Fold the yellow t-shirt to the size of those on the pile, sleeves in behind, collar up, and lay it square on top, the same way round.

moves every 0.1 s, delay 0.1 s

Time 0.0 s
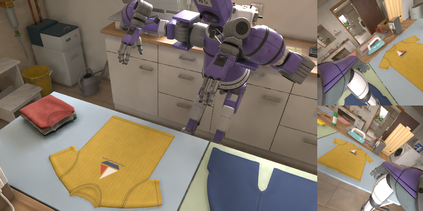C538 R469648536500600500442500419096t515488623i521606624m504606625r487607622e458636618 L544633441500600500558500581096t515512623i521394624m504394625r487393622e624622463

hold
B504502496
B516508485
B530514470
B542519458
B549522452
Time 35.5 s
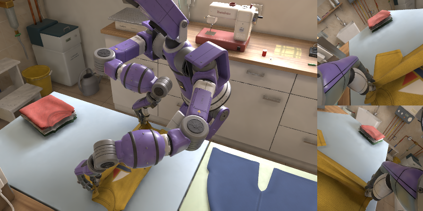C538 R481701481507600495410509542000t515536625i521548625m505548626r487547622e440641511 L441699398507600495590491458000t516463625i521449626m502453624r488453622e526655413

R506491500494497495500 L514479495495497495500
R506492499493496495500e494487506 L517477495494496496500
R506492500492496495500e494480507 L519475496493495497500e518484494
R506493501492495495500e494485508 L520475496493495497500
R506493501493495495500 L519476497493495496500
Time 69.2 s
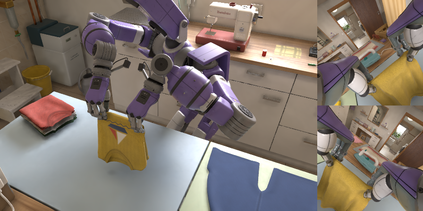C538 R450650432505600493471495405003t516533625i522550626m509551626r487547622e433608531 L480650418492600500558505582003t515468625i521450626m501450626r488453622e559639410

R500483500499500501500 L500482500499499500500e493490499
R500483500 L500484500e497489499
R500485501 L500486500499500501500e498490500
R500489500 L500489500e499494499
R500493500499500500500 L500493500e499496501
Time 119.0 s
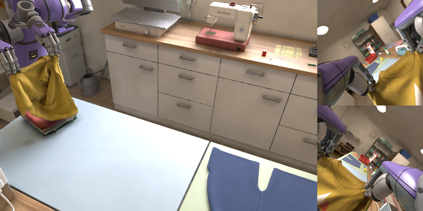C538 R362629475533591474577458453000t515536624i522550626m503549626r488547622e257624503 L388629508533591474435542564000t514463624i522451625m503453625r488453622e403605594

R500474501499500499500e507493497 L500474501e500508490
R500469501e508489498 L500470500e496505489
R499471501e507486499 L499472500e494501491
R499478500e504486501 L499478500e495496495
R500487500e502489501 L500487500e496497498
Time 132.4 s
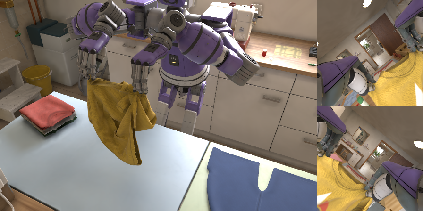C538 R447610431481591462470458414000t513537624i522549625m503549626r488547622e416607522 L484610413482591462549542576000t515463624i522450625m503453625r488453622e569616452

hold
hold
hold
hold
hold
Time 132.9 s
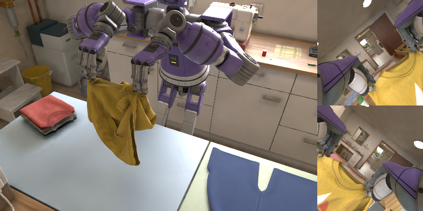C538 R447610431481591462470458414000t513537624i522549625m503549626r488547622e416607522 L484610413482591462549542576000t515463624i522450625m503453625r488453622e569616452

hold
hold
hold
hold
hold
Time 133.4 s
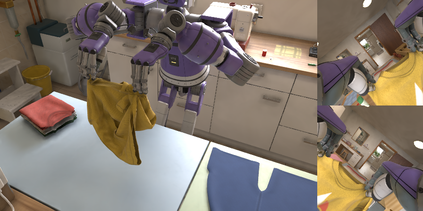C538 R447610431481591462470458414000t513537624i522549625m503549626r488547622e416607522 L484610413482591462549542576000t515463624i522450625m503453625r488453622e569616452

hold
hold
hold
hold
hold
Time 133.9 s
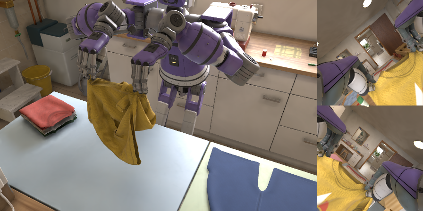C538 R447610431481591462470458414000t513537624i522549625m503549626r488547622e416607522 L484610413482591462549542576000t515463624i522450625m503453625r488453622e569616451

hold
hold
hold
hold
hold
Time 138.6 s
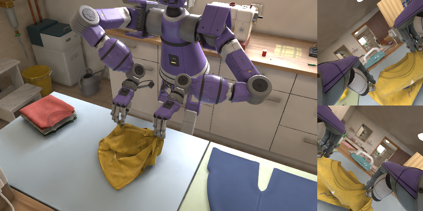C538 R463682458482590461470458415000t513538624i522549625m503549626r488547622e426598515 L500683440481591462549542576000t515463624i522450625m503453625r488453622e596649468

R527524503 L527524503
R525523502 L526523502
R525522501 L525522501
R523520501 L523520500
R521519501 L522519500
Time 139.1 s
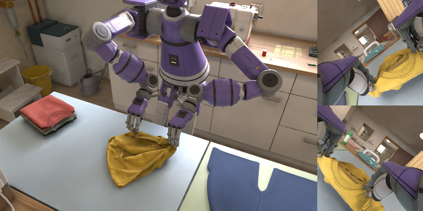C538 R476695459482591462470458414000t513538624i522549625m503549626r488547622e438611505 L513695442481591462549542576000t515463624i522450626m503453625r488453622e609646476

R519517500 L519517500
R516514500 L516515500
R509508500 L509508500
hold
hold
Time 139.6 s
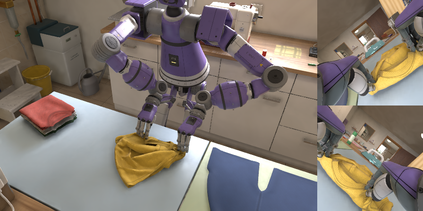C538 R485703460482591462470458414000t513538624i522549625m503549626r488547622e446620501 L522703442481591462549542576000t515463624i522450626m503453625r488453622e614644480

hold
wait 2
Lt505465482i496523488m502510494r500499500
Lt502481492i498508496m501497498r499491501
Lt500508500i499485501m500478502r499479502
L500500499501500500500t500522500i500472500m500468502r499471500
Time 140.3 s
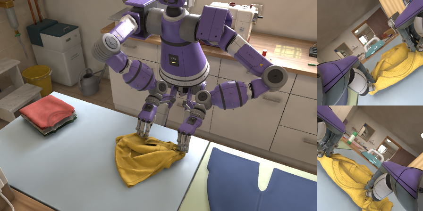C538 R485703460482591462470458414000t513538624i522549625m503549626r488547622e446620501 L522703442482591462549542576000t515463624i522449626m503452625r487451622e614644480

Lt501527501i500473499m501475500r501480499
L500499499502500499500t500519500m501486498
Lt500507500i500494499r501494499
L500498499502500499500m500499500
L500498499503500499500t500499500
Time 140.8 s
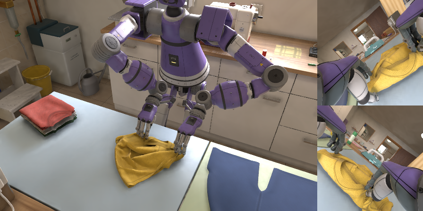C538 R485703460482591462470458414000t513538624i522549625m503549626r488547622e445620501 L522703441482592464549540577052t515487624i521420625m504421625r488423622e614643479

R500499500 L499498499503500498500
R498493501 L499498499503500498500
R495486501e488493505 L499496499503500498500
R492481502501500500500e480493509 L500490497504500498500
R491479503e480488509 L499483495505501498500
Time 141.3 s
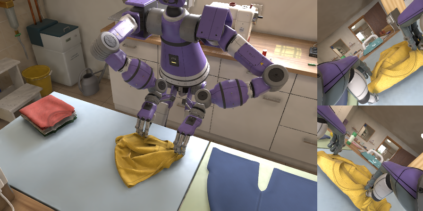C538 R484700460482591462470458414000t513538624i522549625m503549626r488547622e443618502 L522701441485594469550534579051t515486624i521420625m504421626r488420621e614642478

R489476503501500499500 L498475492506502497500
R488475503502500499500 L497470491506502496500
R487475504502500499500e476485515 L496473490506502496500
R485474505502500499500e473488518 L494477489506502497500
R483475506502500499500e475483519 L490482487506502497500e490492487
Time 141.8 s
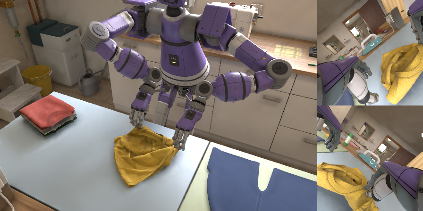C538 R478688462483592465469461413000t513538624i522549625m503549626r488547622e433610508 L521689437490597479554523581051t515486624i521420625m504421626r488420621e614635475

R482475506503500499500e478478520 L488484485506502497500
R482474506503500499500e480476522 L485485481505503497500
R480477507503500499500e480477524 L482488479505503497500
R479477508503500498500 L479489477505503498500
R479479509503500498500 L478491476504503498500
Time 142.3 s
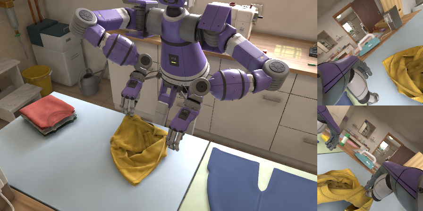C538 R469675465485594469469465412000t513538624i522549625m503549626r488547622e421599519 L514681429495599489559512580051t515486624i521420625m504421626r488420621e606633468

R479480508503500499500 L478492475503503498500
R480482508503500499500 L478494475503503498500
R481484508503500498500 L479495476503502498500
R483487507503500498500 L480496477503502498500
R484489506503500499500 L481498479502502499500
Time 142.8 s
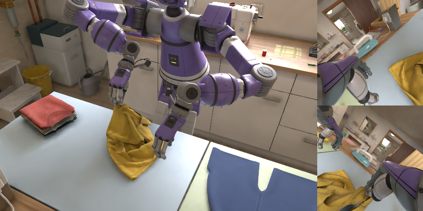C538 R458665470488596474468471410000t513538624i522549625m503549626r488547622e412591535 L503678417498600497563504577051t515486624i521420625m504421626r488420621e591633459

R487491505 L483499482502502499500
R492494503501500500500 L490499489
L496500496
hold
hold
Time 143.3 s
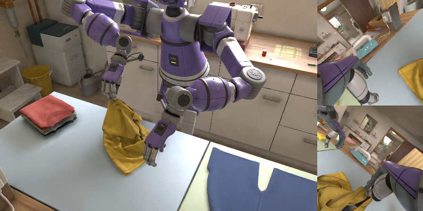C538 R453661472489597477468474409000t513538624i522549625m503549626r488547622e408588543 L496677409500600500565500576051t515486624i521420625m504421626r488420621e582633456

hold
hold
hold
hold
hold
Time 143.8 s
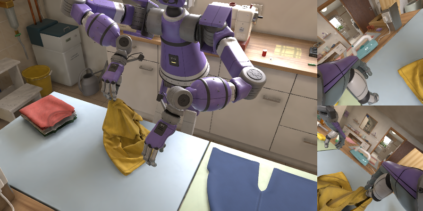C538 R453661472488597477468474409000t513538624i522549625m503549626r488547622e408588543 L496677409500600500565500576051t515486624i521420625m504421626r488420621e582634456

hold
hold
hold
hold
hold
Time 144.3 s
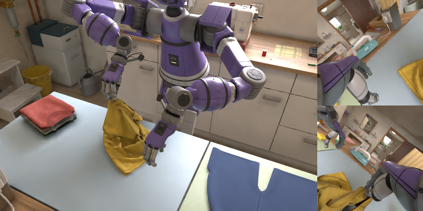C538 R453661472488597477468474409000t513538624i522549625m503549626r488547622e408588543 L496677409500600500565500576051t515486624i521420625m504421626r488420621e582634456

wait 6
R499504501
R498509501
R498513501
R499515500e496519496
R501517500
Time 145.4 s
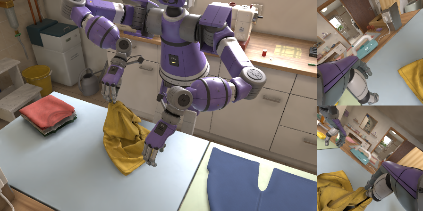C538 R452665472488597477468474409000t513538624i522549625m503549626r488547622e408591542 L496677409500600500565500576051t515486624i521420625m504421626r488420621e582634456

R503518498
R508519495501500499500
R513520492502500499500
R517519490502500499500
R519517489502500499500
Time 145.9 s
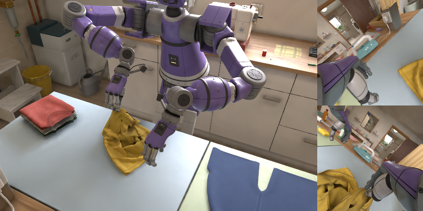C538 R456675470489597478467476409000t513538624i522549625m503549626r488547622e409599535 L496677409500600500565500576051t515486624i521420625m504421626r488420621e582634456

R518515489502500499500
R515513490502500499500
R509507494
hold
hold
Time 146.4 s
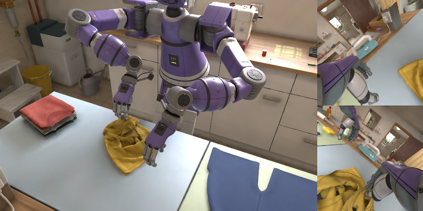C538 R464681465491598481467479408000t513538624i522549625m503549626r488547622e415604525 L496677409500600500565500576051t515486624i521420625m504421626r488420621e582634456

hold
hold
R495505500501501499500
R490510499502502499500
R485513499502503498500
R483514499503503498500
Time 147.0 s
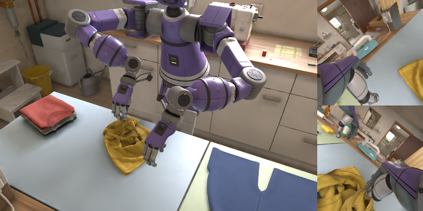C538 R462683466491598483465481408000t513538624i522549625m503549626r488547622e414605526 L496677409500600500565500576051t515486624i521420625m504421626r488420621e582634456

R481516500503503498500
R480517499503503498500
R480517499503503498500
R482516499503503498500
R485514500503503498500e497503504
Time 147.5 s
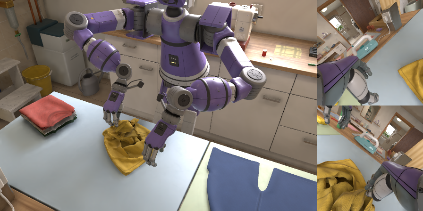C538 R452691465494599488460487409000t513538624i522549625m503549626r488547622e410609530 L496677409500600500565500576051t515486624i521420625m504421626r488420621e582634456

R487511500502503499500
R492505499501502499500
hold
R500500500
hold
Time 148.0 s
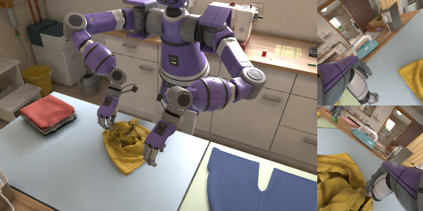C538 R447696465497600492456491411000t513538624i522549625m503549626r488547622e409610532 L496677409500600500565500576051t515486624i521420625m504421626r488420621e582634456

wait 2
Rt506533484i497480490m502490494r499502501
R499500500t504513495i499499499m501505499r499509501e498504503
R499500500501500500500t502488500i500522502m500523500r499526501e497507504
Rt502476501i500529500m498526501r499527500e497507504 L500500500
R500500500t502471501i499527498m499520499r501519499
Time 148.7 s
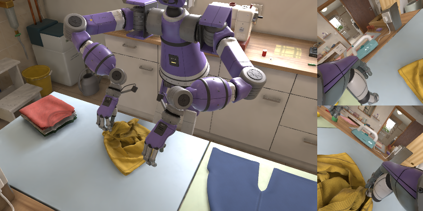C538 R446696465496600493456492411011t514536623i522560627m504562626r487564623e408611533 L496677409500600500565500576051t515486624i521420625m504421626r488420621e582634456

R499498499501501500500t500483500i499514498m500512499r501510499
Rt500495500r501505499
R500499499501501499500i500500501
R500499500501502499500
R500498500t500501500
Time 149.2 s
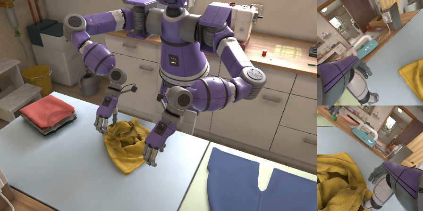C538 R446696465497600494455494411051t515514625i521580625m504579625r488579621e408612533 L496677409500600500565500576051t515486624i521420625m504421626r488420621e582634456

R500498500500502500500
R500496500501503500500
R502490501501507499500
R504482501501511499500
R507477501501515499500
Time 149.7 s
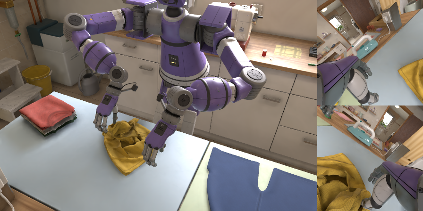C538 R447692466498600496447495415051t515514624i521579626m504580625r488580621e409611532 L496677409500600500565500576051t515486624i521420625m504421626r488420621e582634456

R508476502501517500500
R510482503501517500500
R512491503501516500500
R515497503501515500500
R519501503501514500500
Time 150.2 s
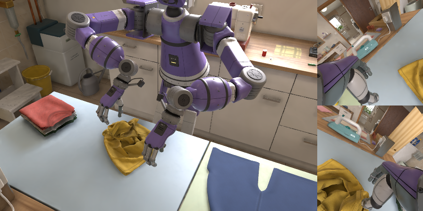C538 R452683467498600498425497434051t515514624i521579626m504580625r488580621e414607526 L496677409500600500565500576051t515486624i521420625m504421626r488420621e582634456

R522502503500513500500e522500477
R525503503500513500500e525500476
R526503503500512500500e525504477
R527506503501511500500
R527507503501510500500
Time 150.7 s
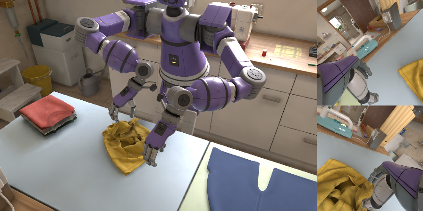C538 R464685469498600498411497454051t515514624i521579626m504580625r488580621e425608514 L496677409500600500565500576051t515486624i521420625m504421626r488420621e582633456

R527506503500509500500
R524507503500508499500
R521507503500506499500
R512505502500504500500
hold
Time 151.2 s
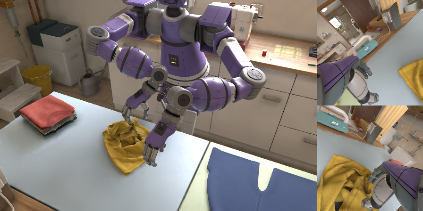C538 R477688470498600499406498467051t515514624i521579626m504580625r488580621e436614505 L496677409500600500565500576051t515486624i521420625m504421626r488420621e582634456

hold
R500500500
Rt500503500i500497500m500497500r500497500
R502501500500505500500t500504500m500499500
R504502501500511500500t501513498i500493499m500496499
R505504502500515500500t500502500i500498500m500499500e512502494
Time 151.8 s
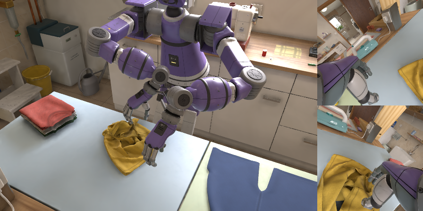C538 R477689470498600499405498470047t515516625i521577626m504578625r488578621e438615504 L496677409500600500565500576051t515486624i521420625m504421626r488420621e582634456

R505504503500516500500t500498500i500501500m500499500e515496493
R505505503500518500500e517494493
R506506503500519500500e517496493
R506506503500518500500
R506507503500519500500e508516497
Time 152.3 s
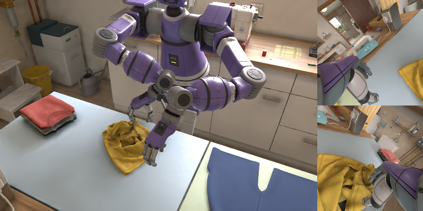C538 R480691472498600500400498500044t515518624i521576626m504577625r488577621e445615501 L496677409500600500565500576051t515486624i521420625m504421626r488420621e582633456

R506507502500518500500e505525499
R505509503500517500500e504528501
R505509503500515500500e503527502
R504510502500513500500e503526502
R504511502500511500500e504522502
